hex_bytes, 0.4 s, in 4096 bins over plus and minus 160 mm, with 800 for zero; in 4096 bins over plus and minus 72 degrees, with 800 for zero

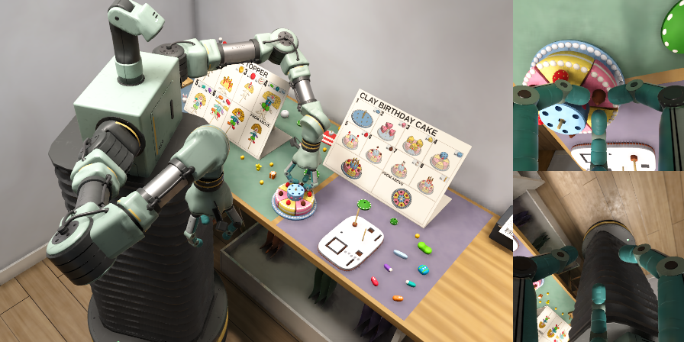R -63 846 707, 0 100 0, -98 0 18, 53, tips 0 -35 147, 30 17 147, -30 18 146. L 204 1186 1205, -8 99 -13, 51 15 85, 23, tips 0 20 132, 17 -9 132, -17 -9 132. Base. Camera 2018, 3 68 73, 100 -4 0

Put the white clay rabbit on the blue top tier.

800800800800800800A068008008008008008008008008008017B9644800800800D61800800800800800800800800800800800800
